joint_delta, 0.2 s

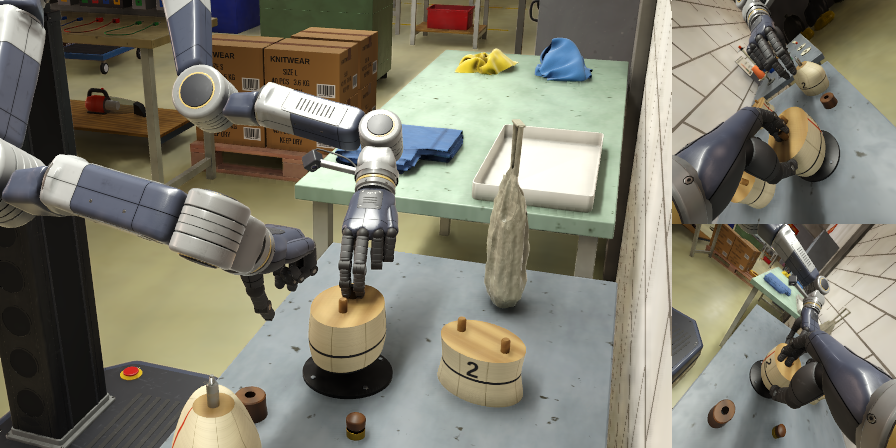R joints 58 46 -59 58 93 -94 -97, 472 -271 169, 2 31 -95, 6 95 31, 39, tips 15 20 125, 24 74 125, 7 74 125, -10 40 66, -21 39 59. L joints -43 43 54 50 21 -73 -90, 527 -113 118, 5 -27 -96, -17 95 -28, 41, tips 15 -23 124, 24 -81 125, 6 -76 125, -10 -43 56, -22 -42 51. Torso joints 522. Base. Camera 844 -1123 659, -30 87 -39, 95 33 0

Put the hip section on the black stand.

R500500500500500500500509t500495500i500505500m500505500r500500499l500500500 L500500501500501499499486t500499500i500502500m501500500r500500500l500500501 B500500500
